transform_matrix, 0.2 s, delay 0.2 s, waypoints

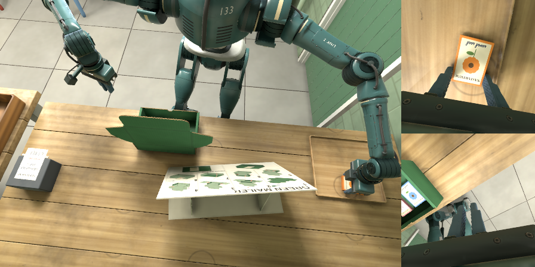R 375 -305 172, 0 0 -100, -17 -98 0, 12. L 448 650 21, -1 14 -99, 100 3 0, 57. Base. Camera 745 136 829, -39 -9 -91, -26 97 2
right matrix: 0.985 -0.174 0.000 0.375 -0.174 -0.985 -0.002 -0.305 0.000 0.002 -1.000 0.172; gripper: 0.012
left matrix: -0.031 1.000 -0.007 0.448 0.990 0.031 0.140 0.650 0.141 -0.002 -0.990 0.021; gripper: 0.057
base: 0.000 0.000 0.000

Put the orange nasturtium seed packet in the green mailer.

right matrix: 0.985 -0.174 0.000 0.375 -0.174 -0.985 -0.002 -0.306 0.000 0.002 -1.000 0.172
left matrix: -0.031 0.999 -0.007 0.447 0.989 0.032 0.141 0.645 0.141 -0.003 -0.990 0.058; gripper: 0.052
